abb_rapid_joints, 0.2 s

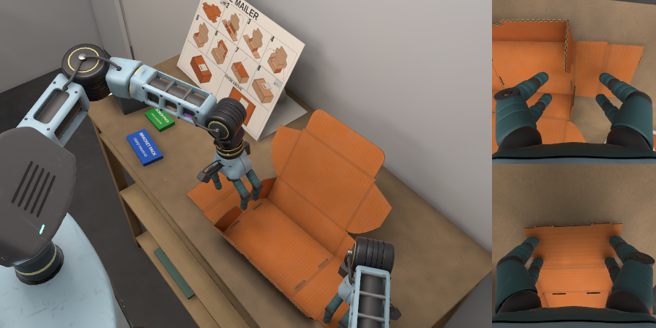R joints 80 49 -89 88 -96 84 36, 520 -255 15, 0 0 -100, -100 -6 0, 100, tips 18 -58 131, 19 58 131, -19 58 131, -19 -58 131. L joints 105 34 -105 99 -77 76 158, 472 93 105, 2 -10 -99, -10 99 -10, 71, tips 19 43 129, 19 -44 130, -19 -43 129, -19 43 129. Torso joints 677. Base. Camera 83 -454 1018, 39 50 -77, 79 -61 0
T_ROB_R: MoveAbsJ [80.1,49.0,-88.6,87.8,-96.3,83.6,35.8], vmax, fine, tool0;
T_ROB_R: g_MoveTo 100.1;
T_ROB_R: Set_thumb [18.3,-58.2,130.9];
T_ROB_R: Set_index [18.6,58.1,130.7];
T_ROB_R: Set_middle [-18.6,58.0,130.6];
T_ROB_R: Set_ring [-18.6,-58.4,130.9];
T_ROB_L: MoveAbsJ [105.3,34.3,-105.2,99.2,-76.6,76.3,157.6], vmax, fine, tool0;
T_ROB_L: g_MoveTo 70.8;
T_ROB_L: Set_thumb [18.5,43.1,129.1];
T_ROB_L: Set_index [18.6,-43.9,129.6];
T_ROB_L: Set_middle [-18.6,-43.2,129.2];
T_ROB_L: Set_ring [-18.6,43.1,129.3];
Set_torso [676.5];
Set_base [0.0,0.0,0.0];

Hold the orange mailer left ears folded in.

T_ROB_R: MoveAbsJ [78.9,48.9,-89.2,87.0,-96.7,82.2,35.4], vmax, fine, tool0;
T_ROB_R: g_MoveTo 98.4;
T_ROB_R: Set_thumb [18.0,-56.6,132.2];
T_ROB_R: Set_index [18.6,57.6,131.2];
T_ROB_R: Set_middle [-18.6,55.8,131.7];
T_ROB_R: Set_ring [-18.6,-58.7,131.0];
T_ROB_L: MoveAbsJ [105.4,33.8,-104.9,98.1,-75.9,77.0,157.0], vmax, fine, tool0;
T_ROB_L: g_MoveTo 70.2;
T_ROB_L: Set_thumb [18.5,43.3,129.1];
T_ROB_L: Set_index [18.6,-42.9,129.2];
T_ROB_L: Set_middle [-18.6,-42.9,129.2];
T_ROB_L: Set_ring [-18.6,42.9,128.8];
Set_torso [675.4];
Set_base [0.1,0.0,0.0];
